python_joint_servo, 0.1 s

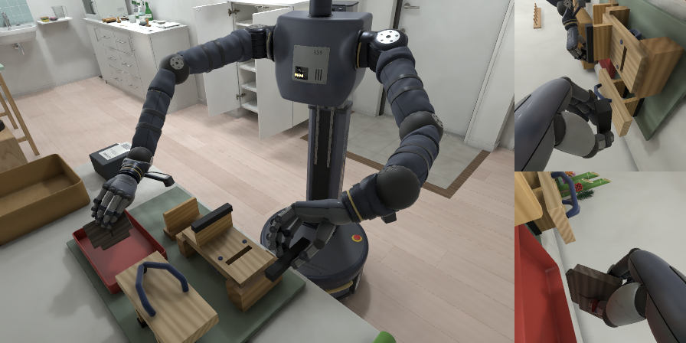R joints 88 25 -141 51 -73 -34 162, 814 -233 112, 81 0 -59, 43 68 59, 6, tips 14 37 124, 16 59 125, 4 57 124, -12 56 120, -27 56 109. L joints 66 30 -39 46 -79 67 51, 762 236 190, 77 -22 -60, 28 96 0, 16, tips 15 -31 125, 21 -62 125, 4 -62 125, -12 -74 122, -28 -75 109. Torso joints 686. Base. Camera 1143 418 661, -70 -44 -55, -50 86 -5
right.servo_j([1.537, 0.442, -2.467, 0.893, -1.271, -0.601, 2.834])
right.gripper.move(0.006)
right.move_thumb(0.014, 0.037, 0.124)
right.move_index(0.016, 0.059, 0.125)
right.move_middle(0.004, 0.057, 0.124)
right.move_ring(-0.012, 0.056, 0.120)
right.move_little(-0.027, 0.056, 0.109)
left.servo_j([1.150, 0.521, -0.688, 0.804, -1.377, 1.170, 0.884])
left.gripper.move(0.016)
left.move_thumb(0.015, -0.031, 0.125)
left.move_index(0.021, -0.062, 0.125)
left.move_middle(0.004, -0.062, 0.125)
left.move_ring(-0.012, -0.074, 0.122)
left.move_little(-0.028, -0.075, 0.109)
torso.move(0.686)
base.move(0.000, 0.000, 0.000)

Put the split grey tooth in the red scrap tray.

right.servo_j([1.547, 0.408, -2.551, 0.872, -1.241, -0.631, 2.867])
right.gripper.move(0.000)
right.move_thumb(0.017, 0.067, 0.110)
right.move_index(0.019, 0.036, 0.114)
right.move_middle(0.004, 0.050, 0.121)
right.move_ring(-0.012, 0.055, 0.119)
right.move_little(-0.028, 0.055, 0.109)
left.servo_j([1.149, 0.521, -0.688, 0.803, -1.377, 1.169, 0.883])
left.gripper.move(0.001)
left.move_thumb(0.015, -0.035, 0.124)
left.move_index(0.021, -0.059, 0.125)
left.move_middle(0.004, -0.060, 0.125)
left.move_ring(-0.012, -0.073, 0.122)
left.move_little(-0.027, -0.075, 0.109)
